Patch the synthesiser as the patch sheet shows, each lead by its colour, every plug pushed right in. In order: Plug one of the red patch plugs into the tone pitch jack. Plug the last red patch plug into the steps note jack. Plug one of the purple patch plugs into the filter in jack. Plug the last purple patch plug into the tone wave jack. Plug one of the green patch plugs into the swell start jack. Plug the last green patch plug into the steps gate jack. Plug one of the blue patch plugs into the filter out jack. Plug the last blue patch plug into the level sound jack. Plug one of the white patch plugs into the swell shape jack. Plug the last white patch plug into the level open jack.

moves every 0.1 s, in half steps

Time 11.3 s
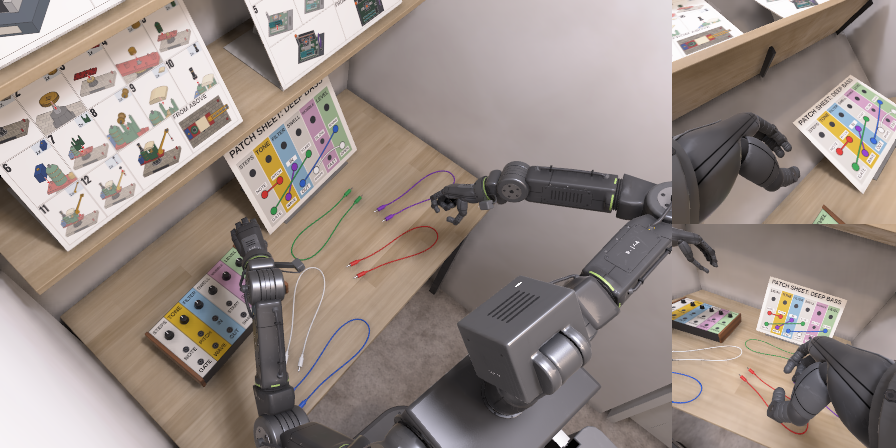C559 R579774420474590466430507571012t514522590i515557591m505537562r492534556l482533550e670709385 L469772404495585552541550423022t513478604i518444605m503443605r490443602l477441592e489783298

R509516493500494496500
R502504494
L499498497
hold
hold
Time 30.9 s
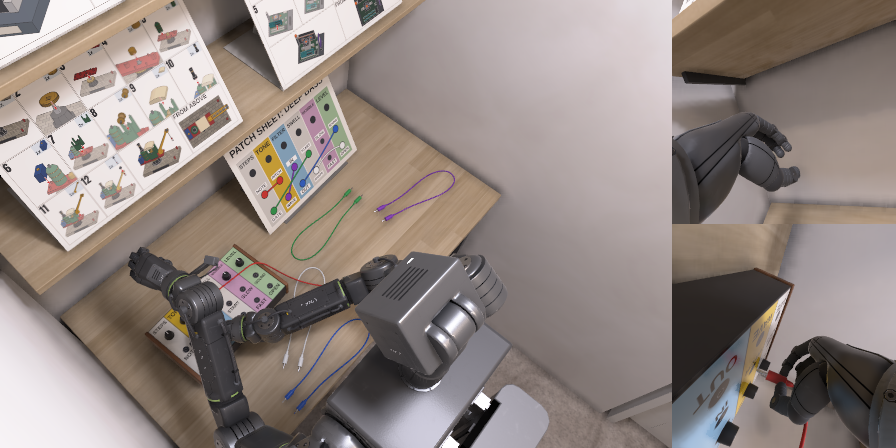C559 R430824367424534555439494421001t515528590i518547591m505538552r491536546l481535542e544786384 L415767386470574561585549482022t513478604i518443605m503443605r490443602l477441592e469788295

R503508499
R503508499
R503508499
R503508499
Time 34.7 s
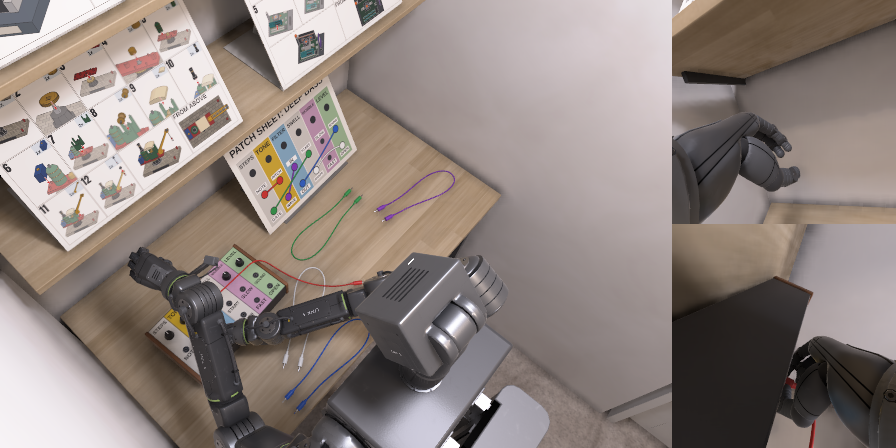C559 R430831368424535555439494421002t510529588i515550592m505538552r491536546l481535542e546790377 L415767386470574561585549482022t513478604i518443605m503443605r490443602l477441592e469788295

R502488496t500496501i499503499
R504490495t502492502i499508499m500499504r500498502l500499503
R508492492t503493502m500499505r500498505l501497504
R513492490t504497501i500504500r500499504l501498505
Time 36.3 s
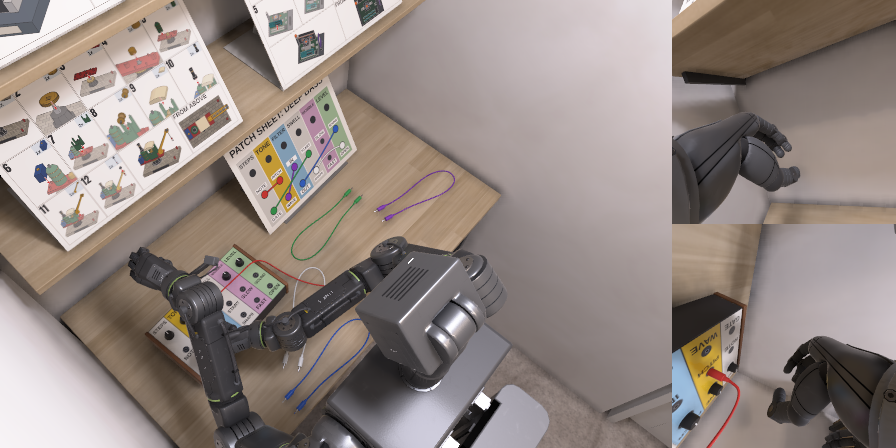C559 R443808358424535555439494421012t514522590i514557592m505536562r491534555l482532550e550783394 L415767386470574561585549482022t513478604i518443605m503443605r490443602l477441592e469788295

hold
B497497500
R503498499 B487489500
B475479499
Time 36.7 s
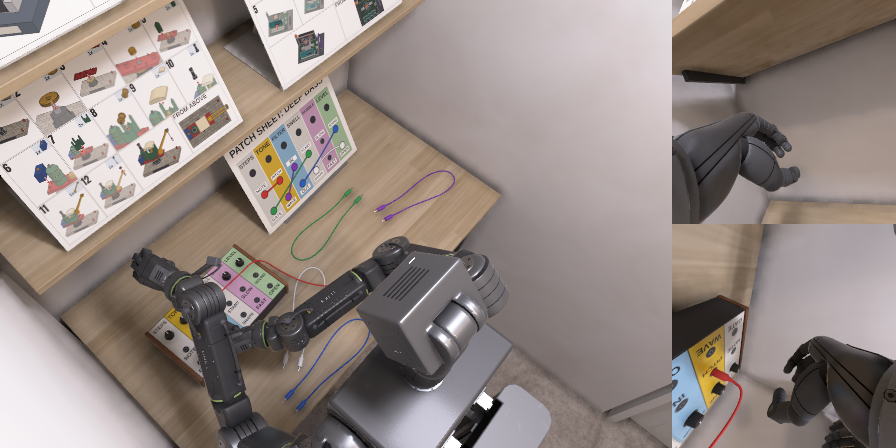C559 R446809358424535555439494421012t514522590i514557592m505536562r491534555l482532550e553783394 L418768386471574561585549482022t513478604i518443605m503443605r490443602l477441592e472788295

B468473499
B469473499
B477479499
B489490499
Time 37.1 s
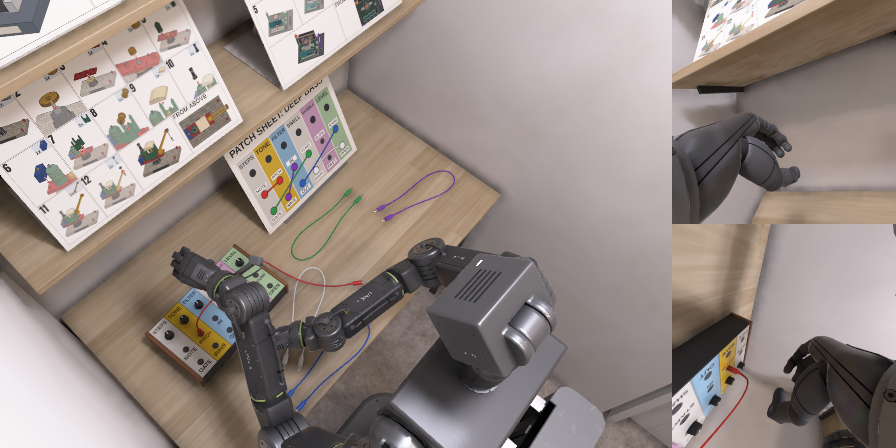C559 R465807358424534556439493421012t514522590i514557592m505536562r491534555l482532550e570783394 L438766387470573561584550482022t513478604i518444605m503443605r490443602l477441592e489788295

R482506501501500498500
hold
hold
hold
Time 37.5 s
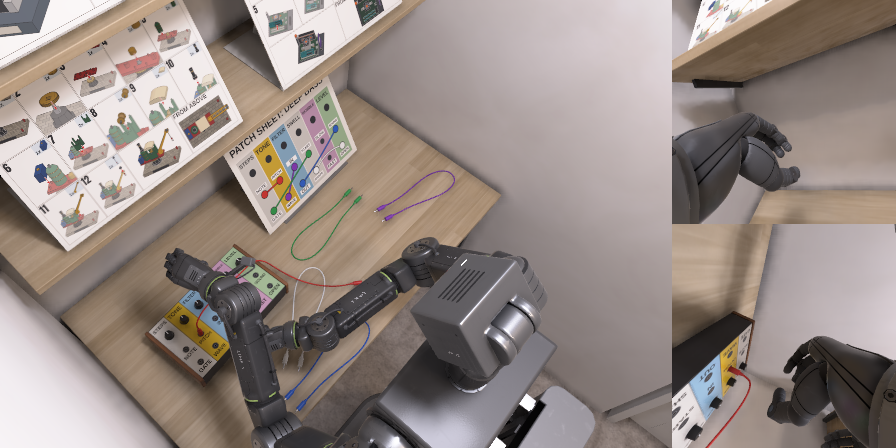C559 R461808358424535556439494421012t514522590i514557592m505536562r491534555l482532550e570782394 L434767387471574561585549482022t513478604i518443605m503443605r490443602l477441592e489788295

hold
hold
hold
hold
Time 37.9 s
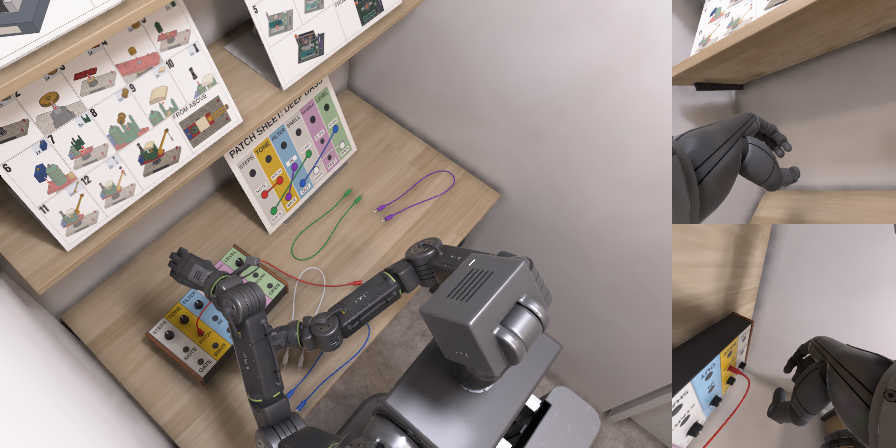C559 R463808359424534556439494421012t514522590i514557592m505536562r491534555l482532550e571782394 L435767387470574561585549481022t513478604i518443605m503443605r490443602l477441592e489788295

hold
hold
hold
hold
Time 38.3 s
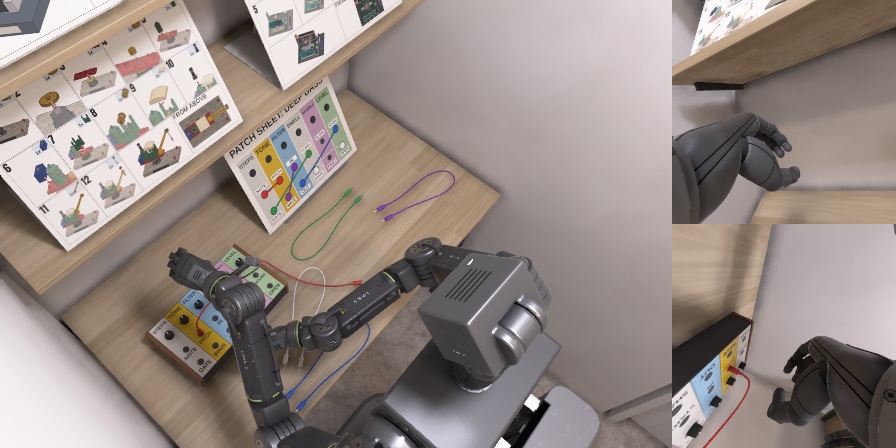C559 R463808358424534556439494421012t514522590i514557592m505536562r491534555l482532550e571782394 L435767387470574561585549481022t513478604i518443605m503443605r490443602l477441592e489788295

R512500507497506497500
R523500517491512490500
R546500530485522480500
R565500545477532473500
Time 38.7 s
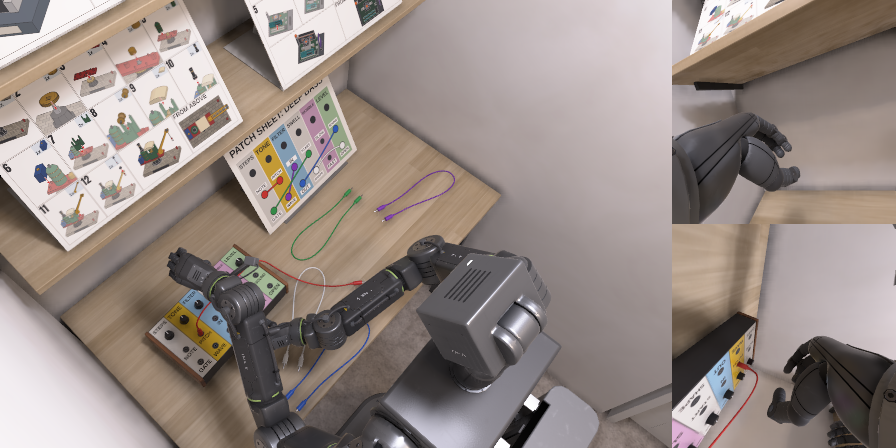C559 R467808362431542559433494426012t514522590i514557592m505536562r491534555l482532550e572782396 L435767387470574561585549481022t513478604i518443605m503443605r490443602l477441592e489788295

R584502558468542467500
R593504566460550466500
R601506569456552466500e557492529
R604506573451554468500
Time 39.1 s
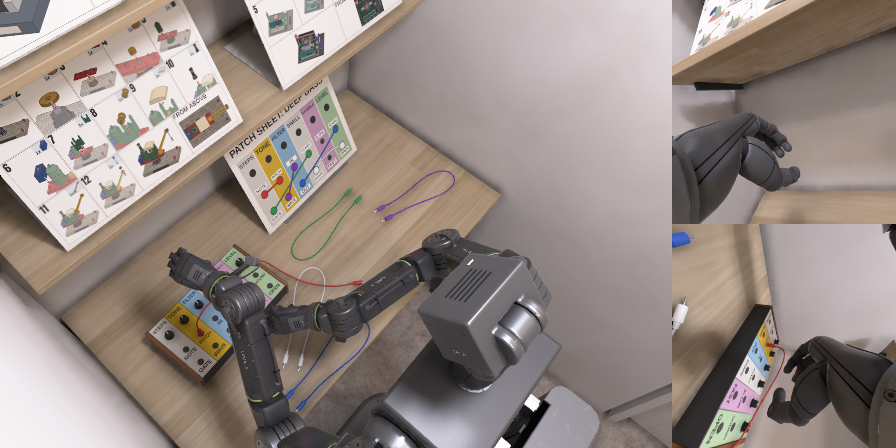C559 R483810373458567562415494448012t514522590i514557592m505536562r491534555l482532550e581781400 L435767387470574561585549481022t513478604i518443605m503443605r490443602l477441592e489788295

R605506575449554472500
R605504575447556475500
R605504575446556479500
R605506575444556483500
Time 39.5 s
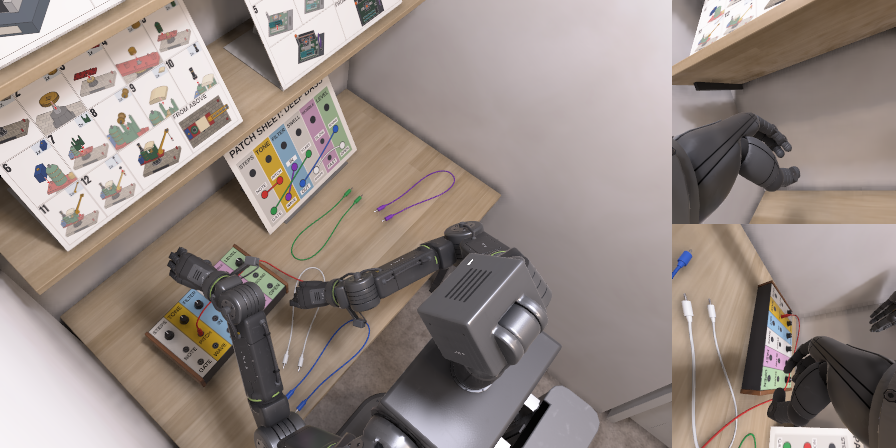C559 R501811385485587546403496478012t514522590i514557592m505536562r491534555l482532550e594779405 L435767387470574561585549481022t513478604i518443605m503443605r490443602l477441592e489788295

R607506576444554489500
R607506576442556493500e610448528
R608508577442556497500e615436525
R607514576443556502500e618426520
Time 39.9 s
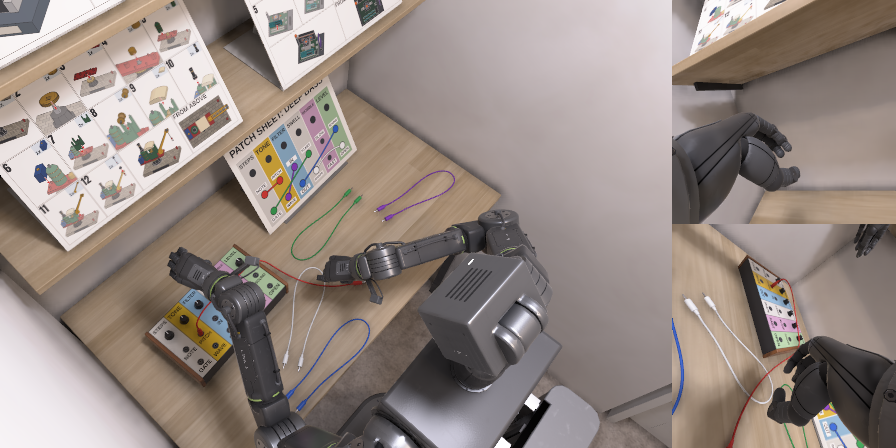C559 R519813397499598518401497510012t514522590i514557592m505536562r491534555l482532550e612771409 L435767387470574561585549481022t513478604i518443605m503443605r490443602l477441592e489788295

R607524576444556509500
R607534576444556513500
R607546574445554516500
R602556572448552519500
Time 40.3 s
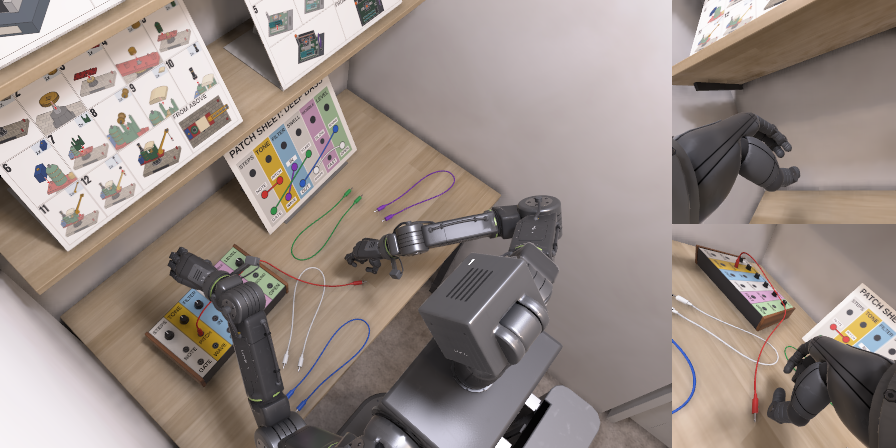C559 R536820408493599486409499541012t514522590i514557592m505536562r491534555l482532550e631758410 L435767387470574561585549481022t513478604i518443605m503443605r490443602l477441592e489788295

R585564565454546522500
R564570554463538521500
R537574540471526518500
R514572528479514513500
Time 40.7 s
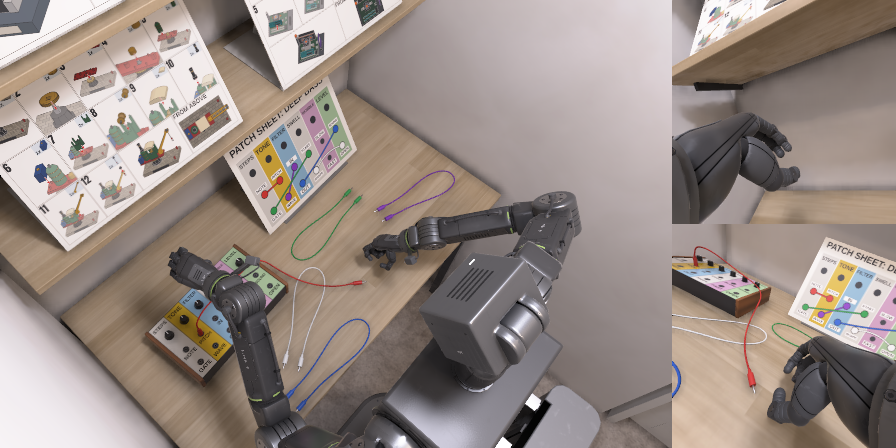C559 R545831417477592468419500558012t514522590i514557592m505536562r491534555l482532550e638752409 L435767387470574561585549481022t513478604i518443605m503443605r490443602l477441592e489788295

R499560517487506510500
R495544511493502506500
R497526503
hold
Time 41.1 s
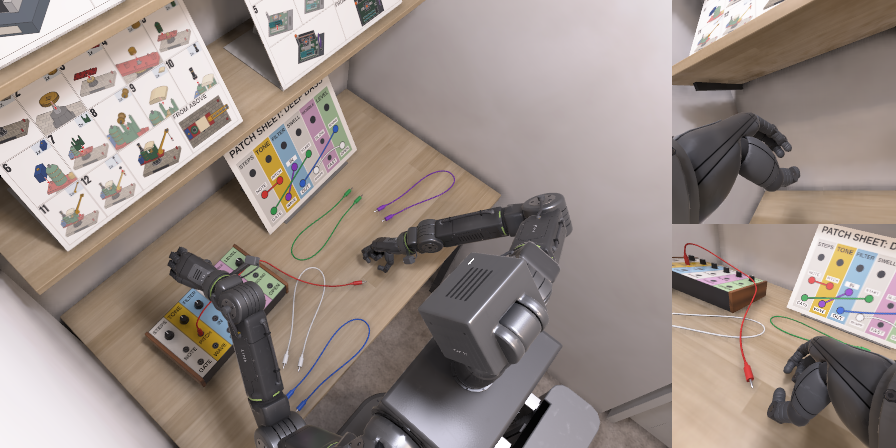C559 R545838418474589464420501559012t514522590i514557592m505536562r491534555l482532550e634755410 L435767387470574561585549481022t513478604i518443605m503443605r490443602l477441592e489788295

hold
R499498497
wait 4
R500498496
hold
hold
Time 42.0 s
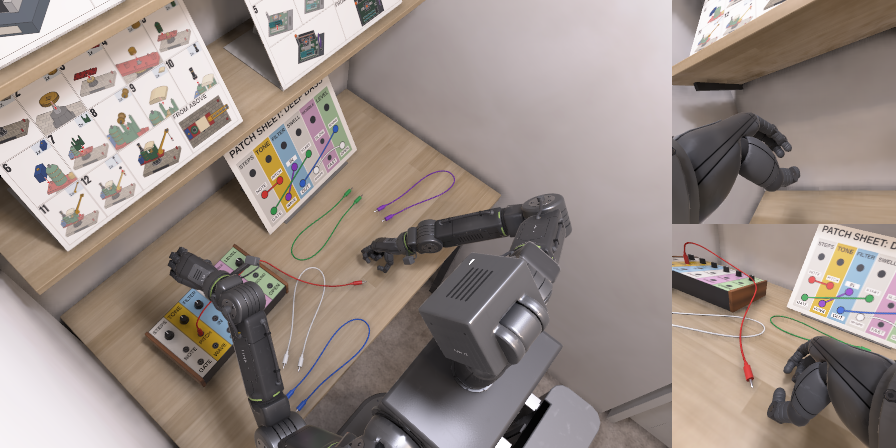C559 R544839418474590464420500559012t514522590i514557592m505536562r491534555l482532550e634755410 L435767387470574561585549481022t513478604i518443605m503443605r490443602l477441592e489788295

hold
R499498497 Lt500501501i500498501
Lt499508502i499490502m500506497r500504498l500501500
Lt500519502i498479501m501516482r501516488l502511496
Lt500528499i496473498m501518468r502524469l505523483
Lt501526497i496477496m501512465r502519461l506525467
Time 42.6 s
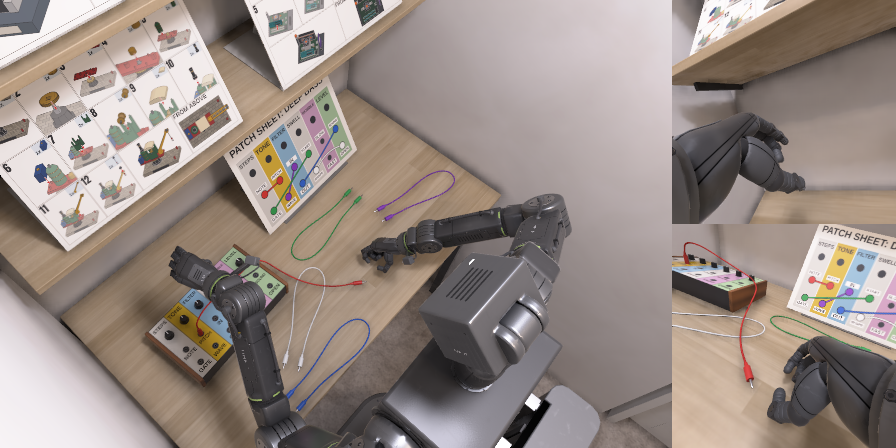C559 R544839419474590464420500559012t514522590i514557592m505536562r491534555l482532550e634756410 L435767387470574561585549481040t512494606i516425607m504458588r490459590l480453587e489788295

Li498486497m500505478r501508466l502515466
Li498494498m501501489r500501484
Lm501501494r500500496l500500490
Lt500501500r500500498l500499495
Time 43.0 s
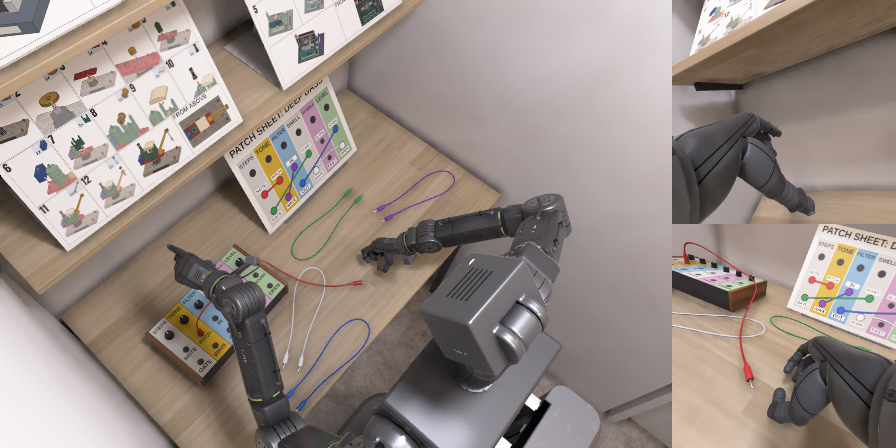C559 R544839419474590464420500559012t514522590i514557592m505536562r491534555l482532550e634756410 L435767387470574561585549481060t513510603i513412604m505463565r491467558l482468554e489788295

R498492495503502503500 Ll500499497
R497480492507502509500 Lr500499497l501499498
R493458486513504516500 Li500497499r500499499
R488434482521506527500
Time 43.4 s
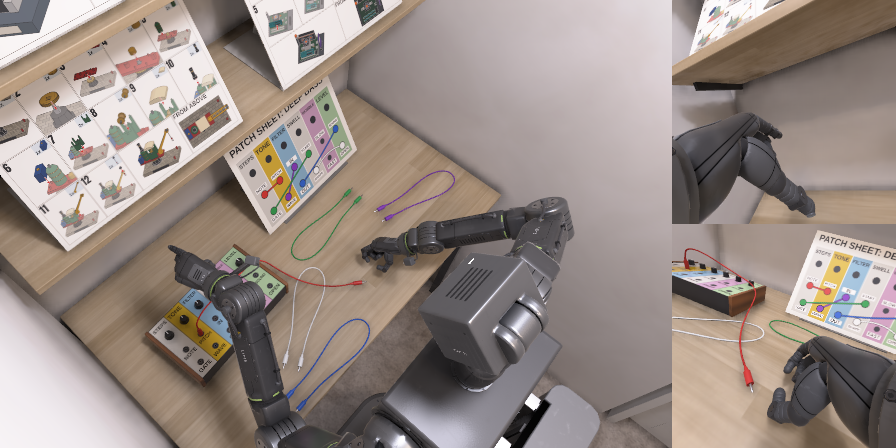C559 R543836418470589467420495560012t514522590i514557592m505536562r491534555l482532550e636756407 L435767387470574561585549481060t513511603i513414605m506463562r492467556l482467550e489788295

R483418478530508537500
R482414477538510544500
R485424480541512546500
R486440481542512544500
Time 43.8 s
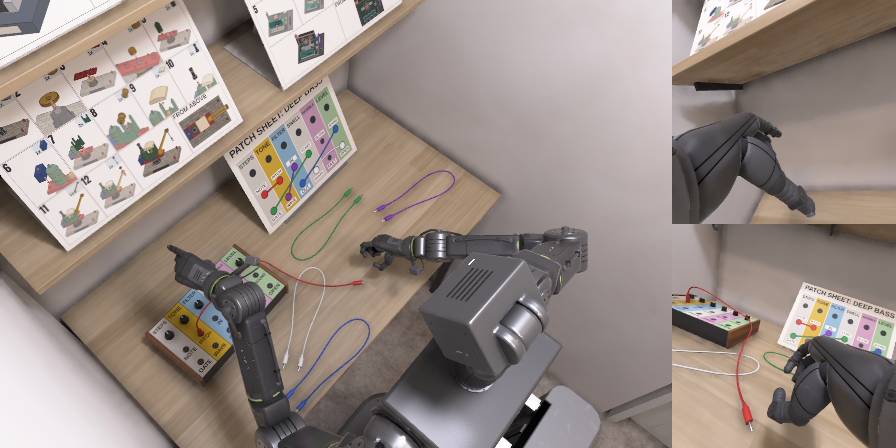C559 R540824415452586481425471560012t514522590i514557592m505536562r491534555l482532550e645766391 L435767387470574561585549481061t513511603i512412604m506463562r492466556l482467550e489788295

R489460485536512537500
R490474487529508530500
R493486491519506521500
hold
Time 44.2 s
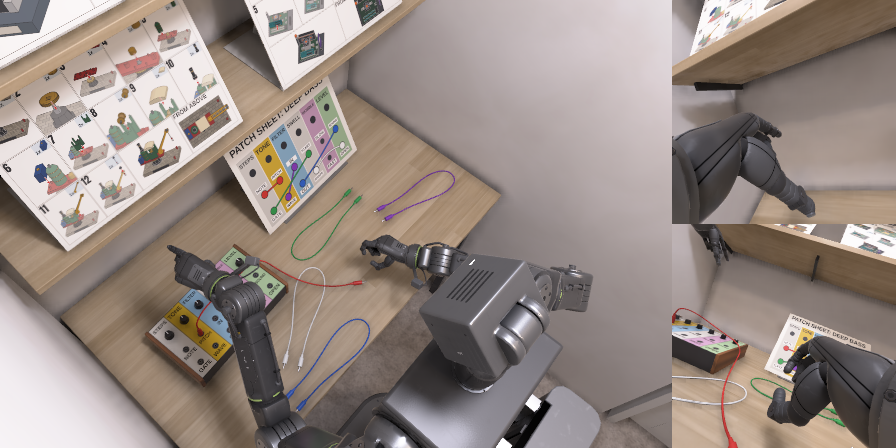C559 R537817414434575501438445555012t514522590i514557592m505536562r491534555l482532550e646776374 L435767387470574561585549481061t513511603i512412604m506463562r492466556l482467550e489788295

hold
hold
hold
B500499499
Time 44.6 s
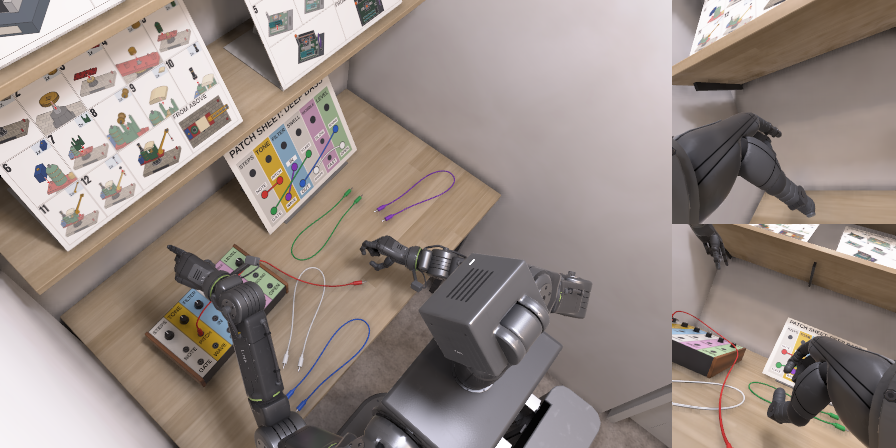C559 R537817413432574503440442555012t514522590i514557592m505536562r491534555l482532550e646777372 L435767387470574561585549481061t513511603i512412604m506463562r492466556l482467550e489788295

B497492490
B491480473
B484468456
B480459445
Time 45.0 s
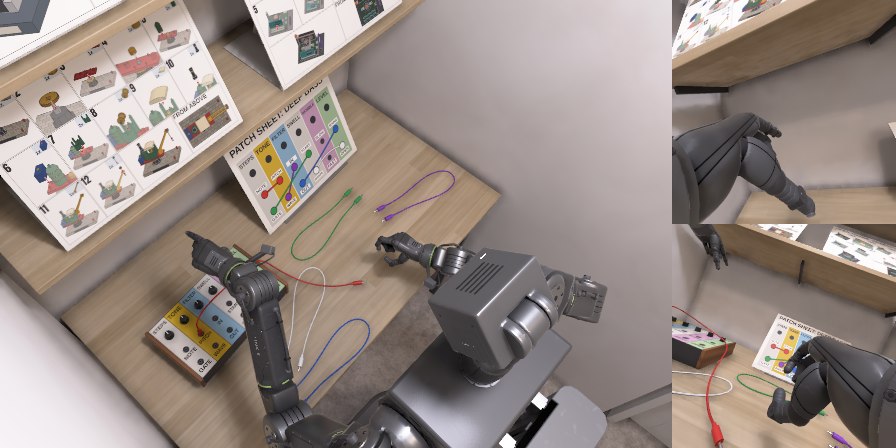C559 R551817418433574508443442559012t514522590i514557592m505536562r491534555l482532550e659777370 L448767399476574563584549475061t513511603i512412604m506463562r492466556l482467550e497788305

B479456441
B481459444
B485468455
B490480473
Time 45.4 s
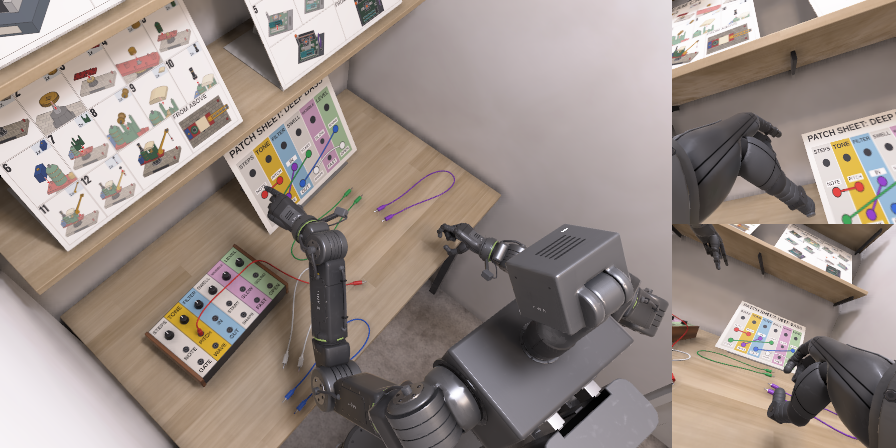C559 R591817428435573519454442568012t514522590i514557592m505536562r491534555l482532550e687777362 L487766426485574566578550462061t513511603i512412604m506463562r492466556l482467550e516788324

hold
hold
hold
hold
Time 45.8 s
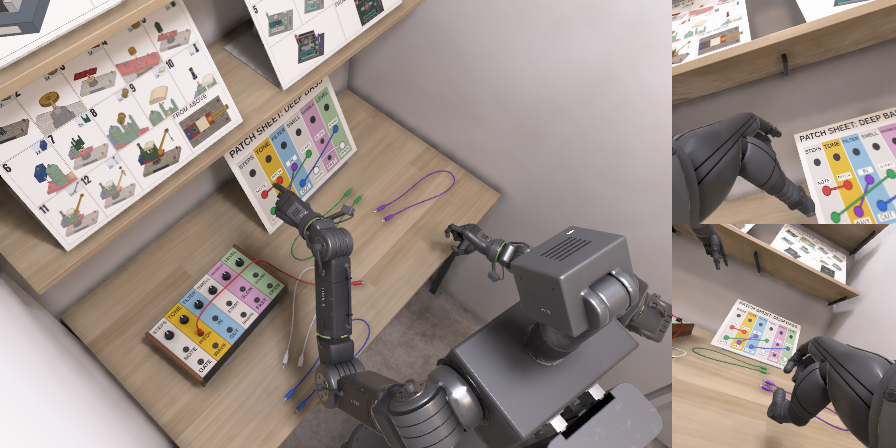C559 R593817427436574520455442568012t514522590i514557592m505536562r491534555l482532550e689777361 L488767427487574566578549461061t513511603i512412604m506463562r492466556l482467550e518788325

hold
hold
hold
hold
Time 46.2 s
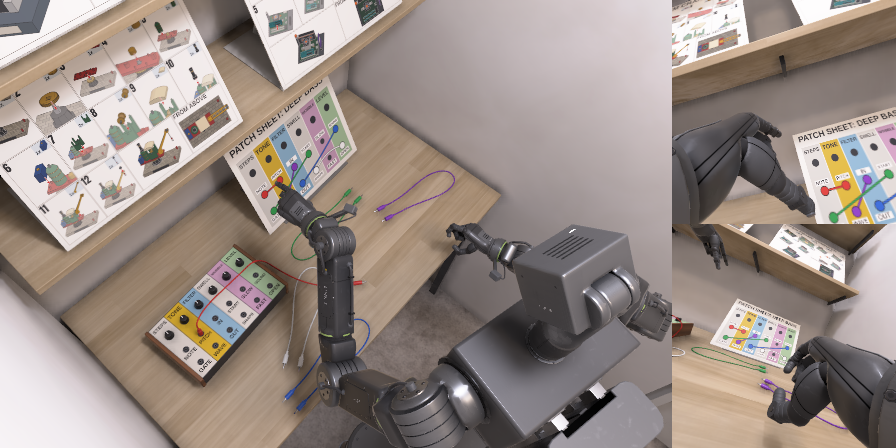C559 R594817428435574520455442568012t514522590i514557592m505536562r491534555l482532550e690777361 L490767427486574566578550461061t513511603i512412604m506463562r492466556l482467550e518788325

hold
hold
hold
L510504491497506497500t500498501i500502501e481496488
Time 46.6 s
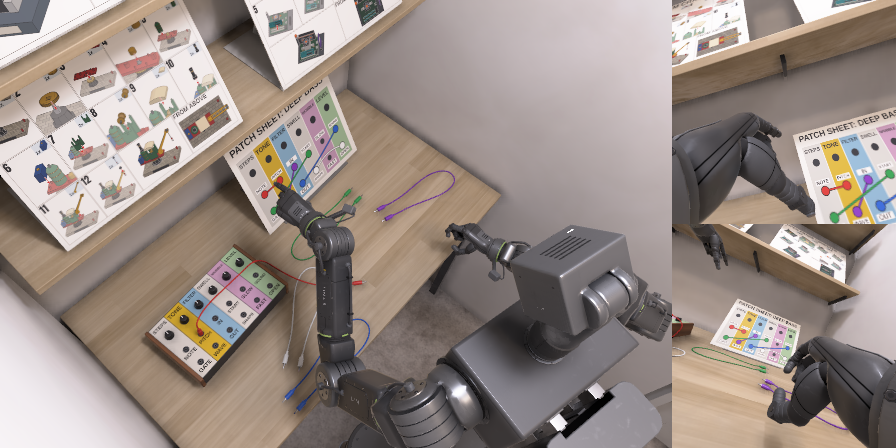C559 R594817428435574520455442568012t514522590i514557592m505536562r491534555l482532550e689777361 L489767427486574566578549461061t513511603i512412604m506463562r492466556l482467550e518788325

L520512483492514494500t500493501i500507501e465494476
L540524467485528489500t500490499i500512495e454494461
L556534455478540484500t500488494i500512492
L575542443470552483500i500512487
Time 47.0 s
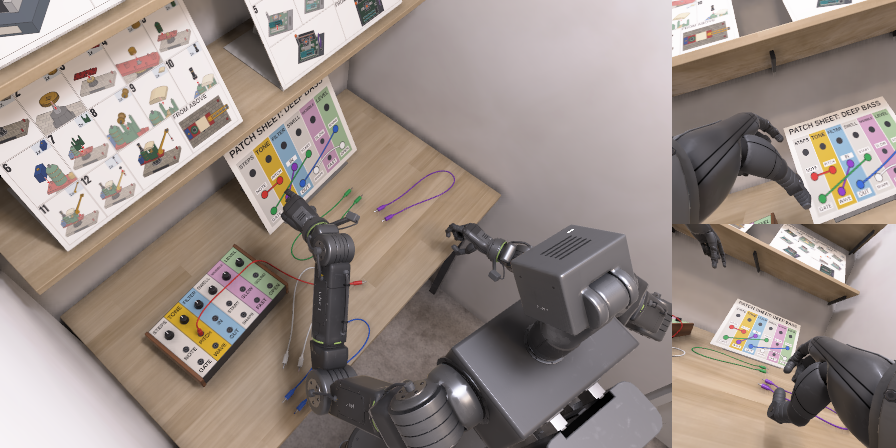C559 R594817428435574520455442568012t514522590i514557592m505536562r491534555l482532550e690777361 L493769425495577563575544451049t513504604i513423603m506463562r492466556l482467550e513787320

L588550437464560482500i500510490
L593556435461564485500i501510494
L590566438460564487500t498505491i501509498e437472454
L578582444463558491500t499500488i501505500e429462452
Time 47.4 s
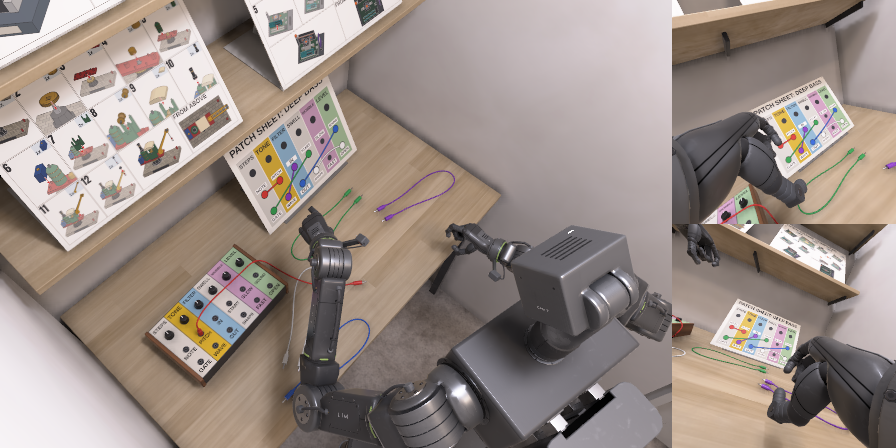C559 R594817428435574520455442568012t514522590i514557592m505536562r491534555l482532550e690777361 L510780413522588541555524420032t513495600i513437591m506463562r492466556l482467550e506786312

L564602451467548495500t500492491i501505500e444468454
L550624459475538498500t501489494i501504500
L540640467479532498500t501490496i500504500
L536648472483526499500t501493498i500502500
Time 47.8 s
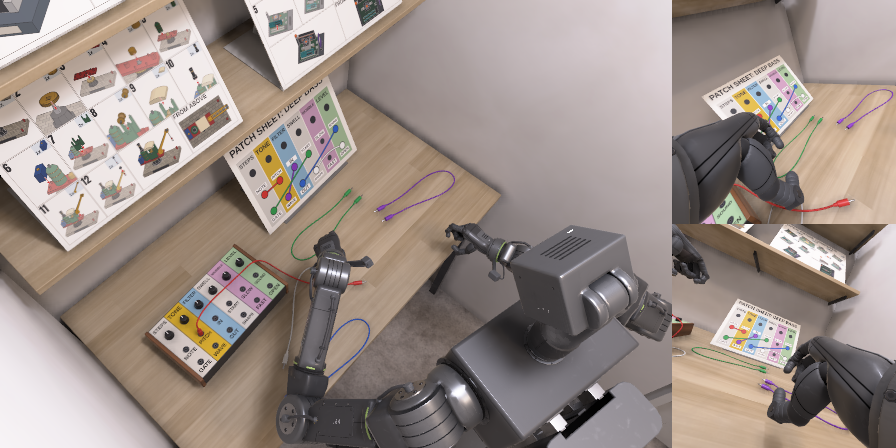C559 R594817428435574520455442568012t514522590i514557592m505536562r491534555l482532550e689777361 L520799406531593520534509406020t514485591i514442591m506463562r492466556l482467550e500783304

L532650477485524500500t500497499
L527646483488520497500t500499500
L521636492493516495500t500497500
L513618501497510492500t500496500
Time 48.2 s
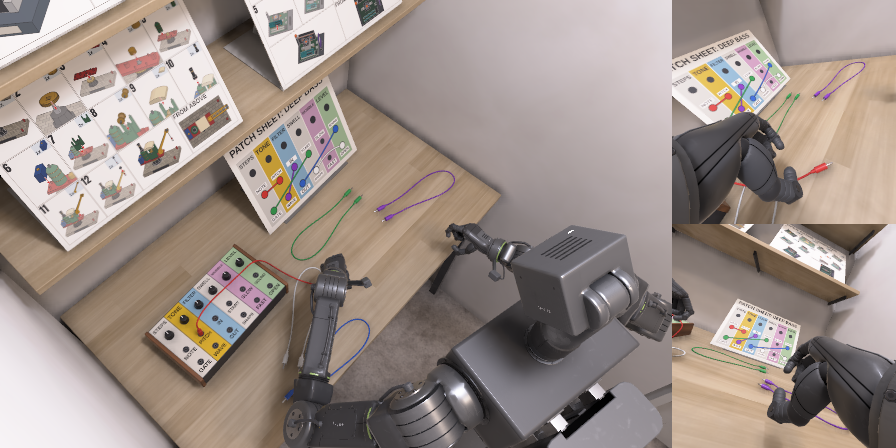C559 R594817428435574520455442568012t514522590i514557592m505536562r491534555l482532550e689777361 L525823403535593509522501403016t514482590i514443591m506463562r492466556l482467550e504786302

L505598509499506491500t500499500i500502500
L500574511500502489500t500496499i501506498m500500498r500500498l500500498
L498550510t500499500i500501500m499500500r500500499l500501500
L498528506i500498500
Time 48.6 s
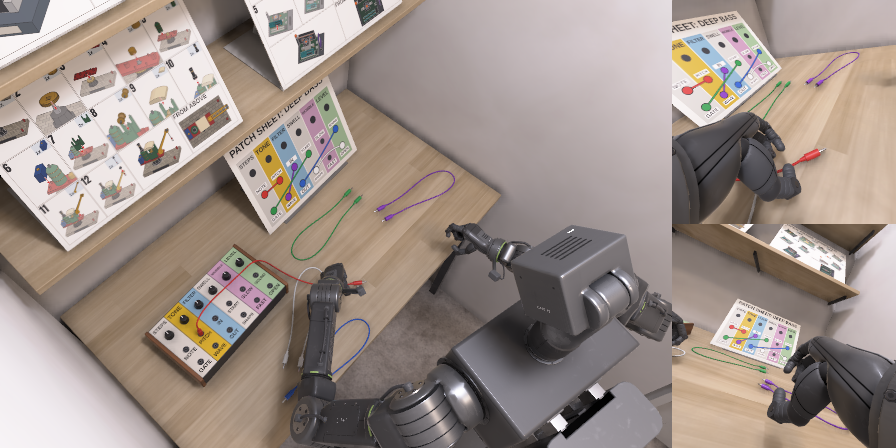C559 R594817428435574520455442568012t514522590i514557592m505536562r491534555l482532550e689777361 L525836405540592508519500402011t514478590i515446591m506463561r492466555l482467549e507788304

Lm500500501r500500501l500500501
hold
hold
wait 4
L501498498501500498500
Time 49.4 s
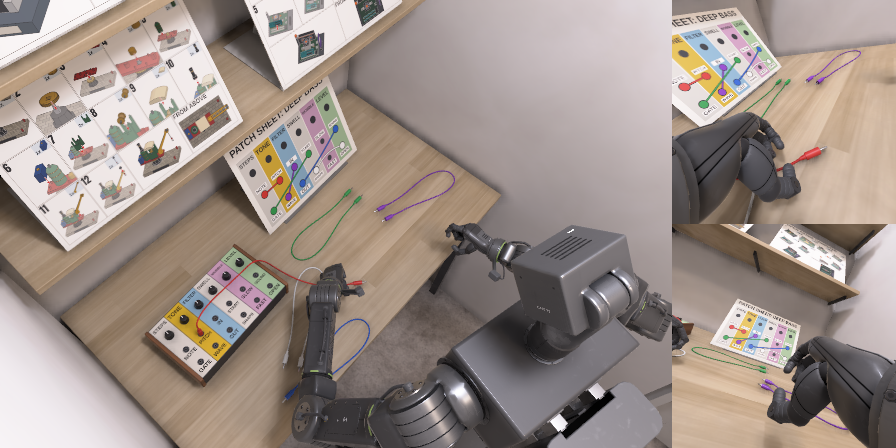C559 R594817428435574520455442568012t514522590i514557592m505536562r491534555l482532550e689777361 L525839405540591508520500402013t514478590i515443591m505463562r492466556l482467550e507788305

hold
hold
hold
L509506504
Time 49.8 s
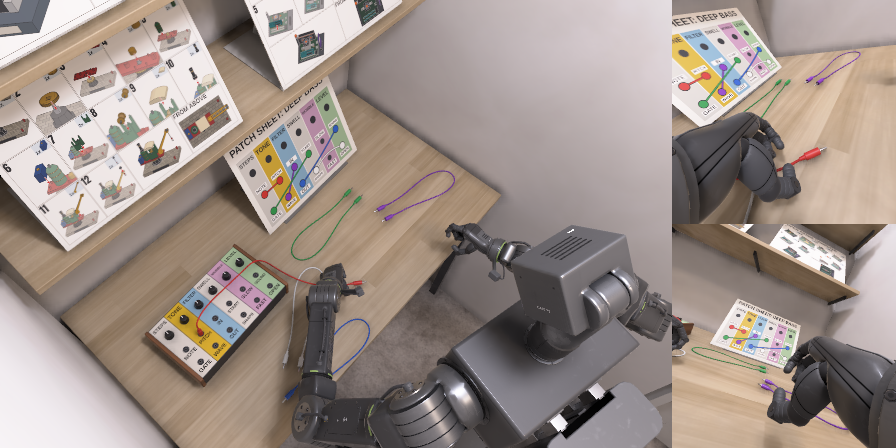C559 R594817428435574520455442568012t514522590i514557592m505536562r491534555l482532550e689777361 L525839405541591508520500402013t514478590i515443591m505463562r492466556l482467550e507788305

L518514510502502501500
L530526517502504501500
L537536520501504503500
L535540519
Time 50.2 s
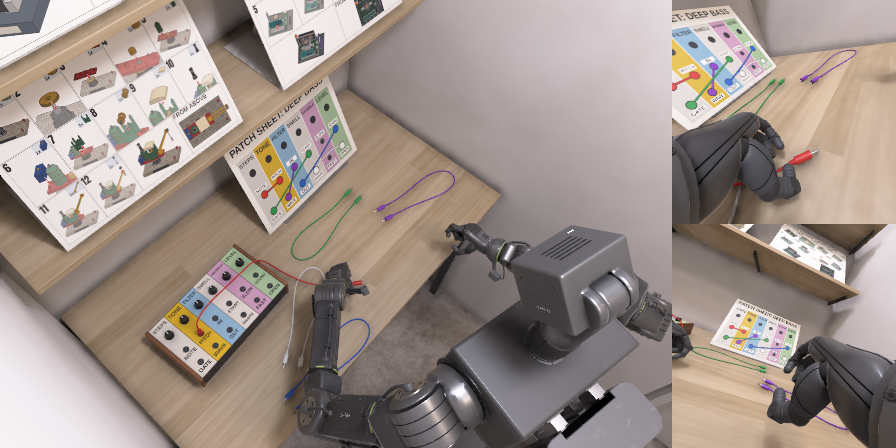C559 R594817428435574520455442568012t514522590i514557592m505536562r491534555l482532550e689777361 L530843408541591508518500402013t514478590i515443591m505463562r492466556l482467550e510789308

L527540514
L515532506500502500500
L506522501
L501512498
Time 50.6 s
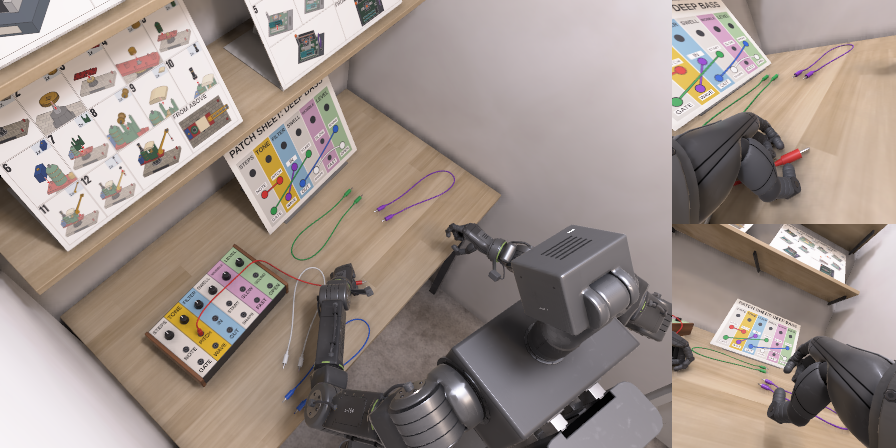C559 R594817428435574520455442568012t514522590i514557592m505536562r491534555l482532550e689777361 L532849410541591507517500401013t514478590i515443591m505463562r492466556l482467550e513790311

hold
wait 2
L500500496t501498500i500502500
Lt500495500i500504500
Li500504500
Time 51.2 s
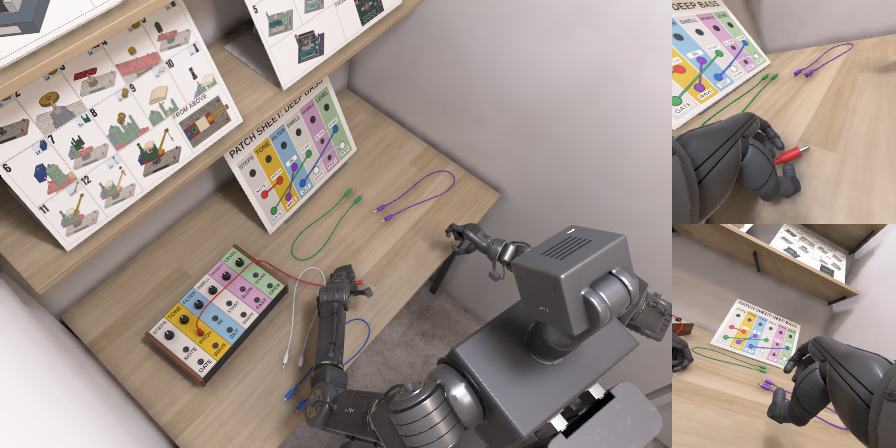C559 R594817428435574520455442568012t514522590i514557592m505536562r491534555l482532550e689777361 L532849410541591507517500401010t514477590i515445591m506463562r492466556l482467550e513790311

L500500496i500505500
Lt500498500i500505500
hold
Lt500498500i500505500
